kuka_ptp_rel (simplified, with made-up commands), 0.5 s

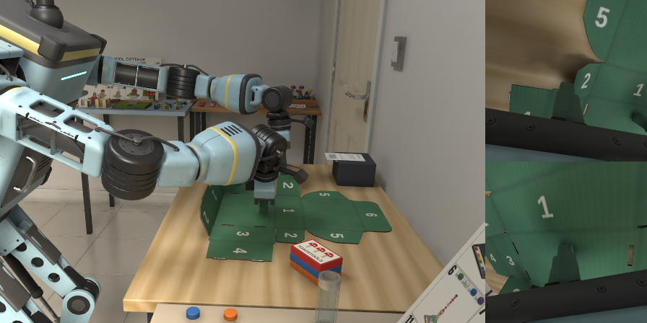R joints 93 18 -69 64 81 -73 43, 622 -58 16, 4 42 -91, -7 -90 -42, 0. L joints 107 10 -82 42 80 -78 27, 693 125 56, 12 -9 -99, -9 -99 8, 0. Torso joints 403. Base. Camera 527 -1040 437, 4 96 -29, 100 -3 2

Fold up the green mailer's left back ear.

R: PTP_REL {A1 0.04, A2 0.01, A3 -0.03, A4 0.14, A5 -0.05, A6 -0.02, A7 0.15}
L: PTP_REL {A1 -3.75, A2 -6.77, A3 0.67, A4 -3.03, A5 -0.06, A6 8.61, A7 3.47}
SET_base({forward -0.2, left -0.3, turn_left -0.03})
